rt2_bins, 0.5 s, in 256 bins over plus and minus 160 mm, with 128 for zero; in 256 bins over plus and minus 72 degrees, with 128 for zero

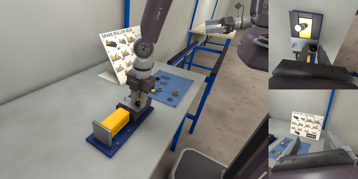R 325 -223 317, 94 26 -22, 31 -92 25, 94. L 401 367 92, 1 0 -100, -100 6 -1, 32. Base. Camera 174 766 448, 45 -71 -54, -82 -56 6

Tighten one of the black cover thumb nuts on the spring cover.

0 128 128 128 128 128 128 0 129 128 128 128 128 234 167 128 128 128
